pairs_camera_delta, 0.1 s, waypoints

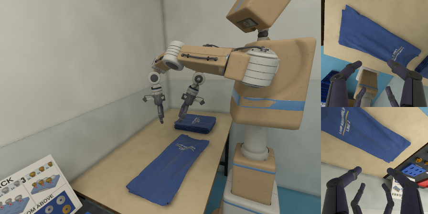R 112 58 927, -36 88 32, -7 32 -95, 60, tips 0 -39 146, 0 38 146. L 10 64 937, 18 93 31, 7 -32 94, 60, tips 0 39 146, 0 -38 147. Base. Camera 692, -9 -95 -31

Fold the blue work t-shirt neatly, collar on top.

R: position x=+1 y=+0 z=+0 rotation rx=+0.1 ry=-0.5 rz=-0.5 grip=+1 thumb thumb_x=+0 thumb_y=-1 thumb_z=+0 index index_x=+0 index_y=+0 index_z=+0 | L: position x=+1 y=+0 z=+0 rotation rx=+0.1 ry=+0.0 rz=+0.0 grip=+1 thumb thumb_x=+0 thumb_y=+1 thumb_z=+0 index index_x=+0 index_y=+0 index_z=+0 | base forward=-2 left=+50 turn_left=-8.2
